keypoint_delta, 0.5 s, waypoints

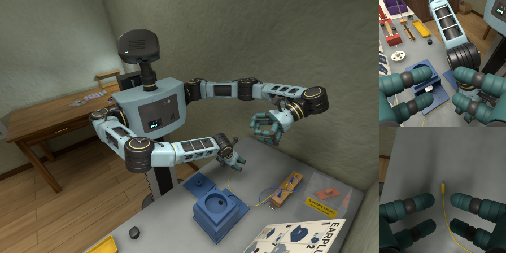R 156 628 598, 31 87 37, 77 0 -64, 16, tips 19 -16 109, 19 16 109, -19 16 109, -19 -16 109. L 186 369 479, -88 46 -12, -13 0 99, 22, tips 19 19 109, 19 -19 109, -19 -19 109, -19 19 109. Base. Camera 697, -4 55 83, 100 8 0

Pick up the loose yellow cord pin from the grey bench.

R534555542503499497497499503t500501500i500499500m500500500r500500500 L500499500501502505502501496t500500500i500500500m500499500r500501500 B500500500
